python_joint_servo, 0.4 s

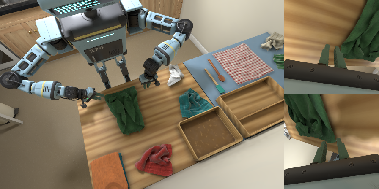R joints 89 66 -96 128 87 -39 54, 342 -151 842, 0 64 -77, -1 -77 -64, 28. L joints 111 50 -99 118 87 -72 68, 425 178 897, -1 -17 -99, 0 -99 17, 14. Torso joints 435. Base. Camera 888 6 1704, -45 13 -88, 37 93 -5
right.servo_j([1.546, 1.145, -1.679, 2.239, 1.512, -0.686, 0.940])
right.gripper.move(0.028)
left.servo_j([1.932, 0.868, -1.728, 2.065, 1.525, -1.258, 1.189])
left.gripper.move(0.014)
torso.move(0.435)
base.move(0.000, 0.000, 0.000)

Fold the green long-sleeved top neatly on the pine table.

right.servo_j([1.516, 1.121, -1.690, 2.220, 1.471, -0.662, 0.953])
